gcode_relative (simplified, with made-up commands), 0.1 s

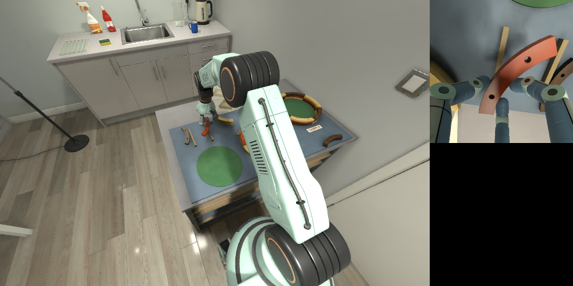R 607 2 91, 0 1 -100, 31 95 1, 28, tips 0 -25 147, 17 11 146, -17 11 146. Base. Head -22 53. Camera 37 182 696, 56 -23 -80, -37 -93 0

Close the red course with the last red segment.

G91 G1 X-19.2 Y-15.5 Z0.1 A-0.2 B0.3 C-9.4 S13.1
